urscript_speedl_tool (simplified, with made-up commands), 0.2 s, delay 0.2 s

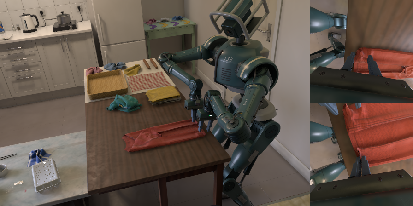R 157 852 1327, -7 98 -18, -96 -11 -24, 5. L 193 836 1205, -20 98 8, -96 -18 -23, 38. Base. Camera 1656, -4 48 88, 100 9 0

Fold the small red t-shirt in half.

right: speedl(in_tool([0.000, 0.000, 0.000, 0.00, 0.00, 0.00]), a=5)
right: rq_move(241)
left: speedl(in_tool([0.000, -0.001, 0.002, 0.00, 0.00, 0.00]), a=5)
left: rq_move(167)
set_base([0.000, 0.000, 0.00])
